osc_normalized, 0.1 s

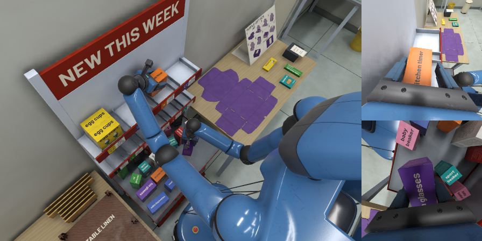R 456 -114 889, 0 1 -100, 83 55 0, 60. L 680 -84 1322, 11 -79 -61, -99 0 -17, 74. Base. Camera 191 387 2160, 28 -40 -87, -74 -67 7

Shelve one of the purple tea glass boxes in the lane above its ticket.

[-0.027, -0.041, -0.002, 0.005, -0.002, 0.281, -0.21, -0.012, 0.038, 0.068, 0.000, 0.000, 0.000, -0.57, 0.000, 0.000, 0.000]
